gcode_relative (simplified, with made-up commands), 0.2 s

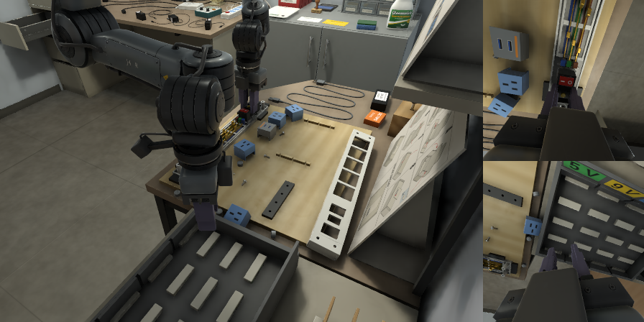R 349 -360 124, 0 0 -100, 50 -87 0, 31. L 161 107 48, 0 0 -100, -100 0 0, 23. Base. Camera 594 -638 531, -41 66 -63, 86 51 -3

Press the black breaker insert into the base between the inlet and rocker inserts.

T2 G91 G1 X0.0 Y0.0 Z0.0 A0.0 B0.0 C0.0 S37.9
